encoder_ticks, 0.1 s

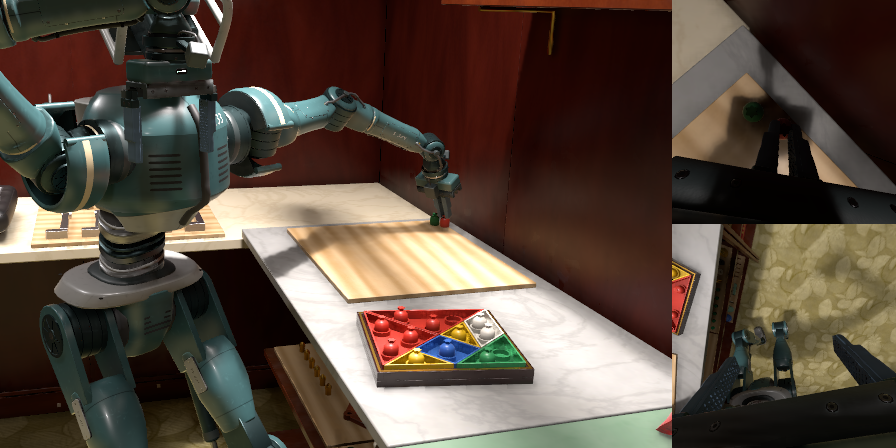R joints 153 46 -118 104 -46 100 -128, 355 -217 399, 0 0 -100, 0 -100 0, 110. L joints 70 105 -109 47 -73 45 35, 88 883 58, -1 42 -91, 100 4 1, 11. Torso joints 365. Base. Camera 1242 -884 600, -63 73 -27, 75 66 3
3788,2567,701,3235,1529,3189,589,110,2846,3243,806,2583,1220,2561,2447,11,365,0,0,2048

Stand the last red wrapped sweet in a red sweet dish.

3787,2568,700,3237,1528,3187,589,110,2827,3271,883,2610,1169,2603,2460,0,366,0,0,2048
